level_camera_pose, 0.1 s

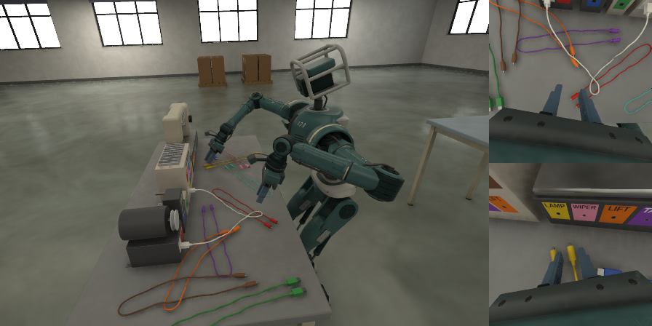R -233 635 1327, -55 79 -29, -46 0 89, 29. L 40 503 747, -37 93 2, 7 0 100, 33. Base. Camera 672, -1 45 90, 100 3 0
R442659582445579471454500589029 L510626437463593502507500600033 B500500500

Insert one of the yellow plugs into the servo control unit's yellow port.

R440663581445578471454500589029
